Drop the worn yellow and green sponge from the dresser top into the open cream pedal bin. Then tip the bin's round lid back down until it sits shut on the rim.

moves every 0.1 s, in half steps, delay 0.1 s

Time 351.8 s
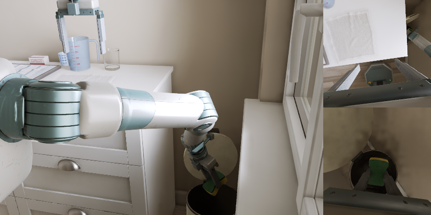C524 R547714533537592515554492416073e520594460 L430565524500600500597500475128e346510515

hold
hold
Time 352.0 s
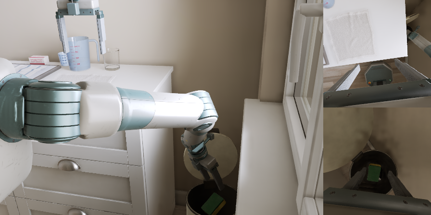C524 R547714533537592515554492416080e520594460 L430565524500600500597500475128e346510515

hold
hold
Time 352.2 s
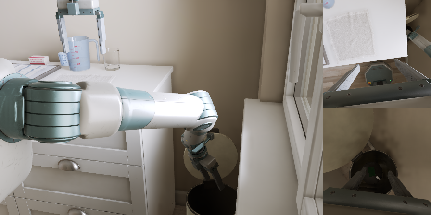C524 R547714533537592515554492416080e520594460 L430565524500600500597500475128e346510515

hold
R501476507504498497460
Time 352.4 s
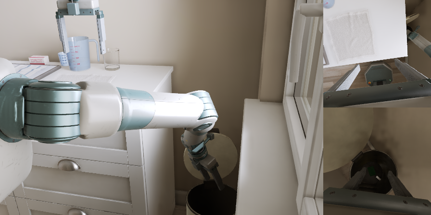C524 R547714533537592515554492416080e520594460 L430565524500600500597500475128e346510515

R504452518506494497460
R509420534512490495460
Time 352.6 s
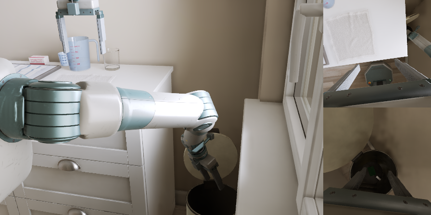C524 R547713533537592516555492417050e521592460 L430565524500600500597500475128e346510515

R512394547515488492468
R513376557518486491500
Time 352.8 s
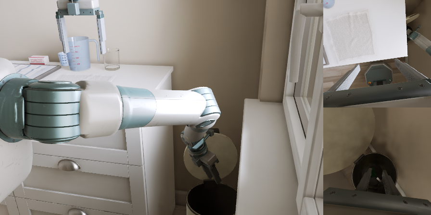C524 R548707536538590520557494418011e524587459 L430565524500600500597500475128e346510515

R513368561519484490500
R512364563519484490500
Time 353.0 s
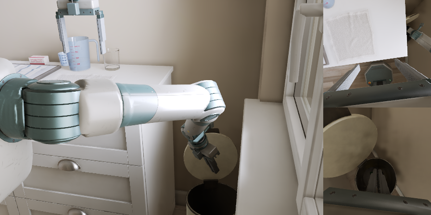C524 R549697541539588526560497420005e527581457 L430565524500600500597500475128e346510515

R510362564517484489500
R504362565517486489500
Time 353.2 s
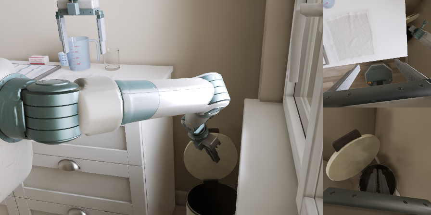C524 R550686546540586532564499423005e529576456 L430565524500600500597500475128e346510515

R500364570517486489500e506436501
R493378582517488489500
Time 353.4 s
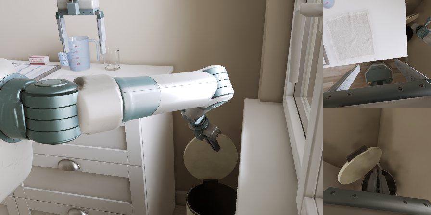C524 R551676551542583538567500425005e530571455 L430565524500600500597500475128e346510515

R491396595514488489500
R489430612512490490500
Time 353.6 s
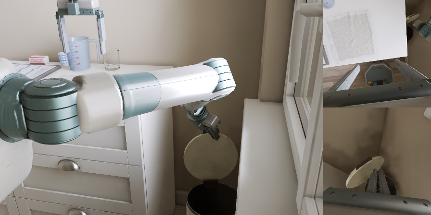C524 R551666558543580543569502428005e529567457 L430565524500600500597500475128e346510515

R492462624511492492500
R495504619508494493500
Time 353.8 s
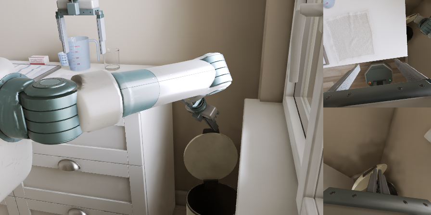C524 R550660567543577547571502430005e524567463 L430565524500600500597500475128e346510515

R497536602507496495500
R498564569
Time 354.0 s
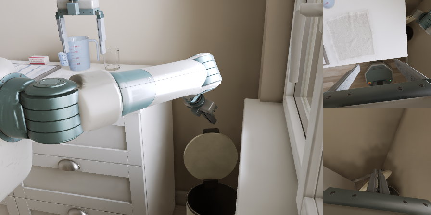C524 R550661577544576549572503431005e517572470 L430565524500600500597500475128e346510515

R499578538
R498568499
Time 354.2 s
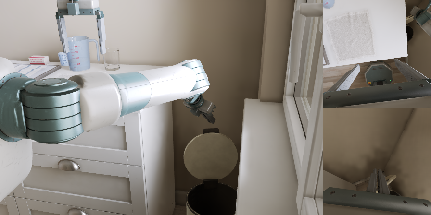C524 R550666583544575550573503432005e511579474 L430565524500600500597500475128e346510515

R498550465500500500500
R497524428497500501500
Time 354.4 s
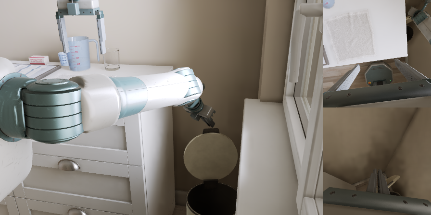C524 R550672583544575550573503432005e510582474 L430565524500600500597500475128e346510515

R495508401495500502500
R493500384494500503500
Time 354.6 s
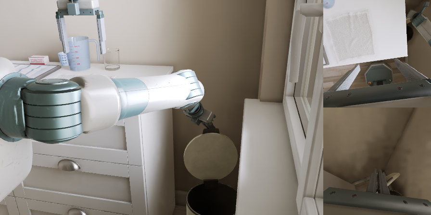C524 R550674578544575549573502432005e516579469 L430565524500600500597500475128e346510515

R492500376491500504500
R493506375490500506500e572460427
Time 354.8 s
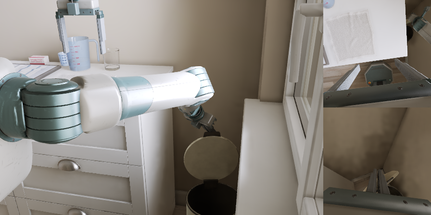C524 R549675569543576548573502432005e523576463 L430565524500600500597500475128e346510515

R493510375488502505500e561468430
R492520376487502507500
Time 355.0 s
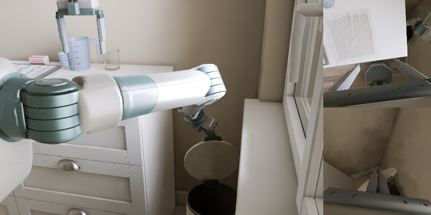C524 R549675559542578546573501432005e529572457 L430565524500600500597500475128e346511515

R491530378487502507500
R493540379485502508500e543516430
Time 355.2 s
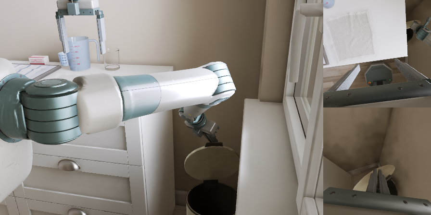C524 R548677549541580543573500431005e533571451 L430565524500600500597500475128e346510515

R495546385485502508500
R494550393485502508500
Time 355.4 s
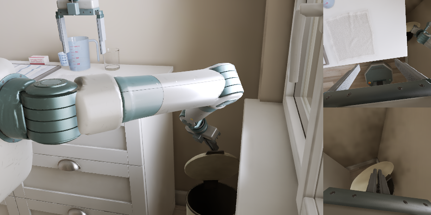C524 R548680540540583540572499431005e537573445 L430565524500600500597500475128e346510515

R496546408487502507500
R496534435
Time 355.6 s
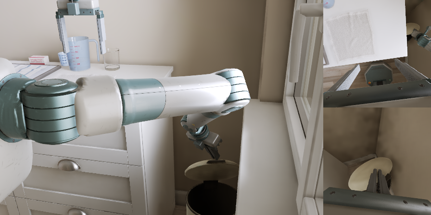C524 R548684531538585537572498430005e539574441 L430565524500600500597500475128e346510515

hold
R498504486497500501500
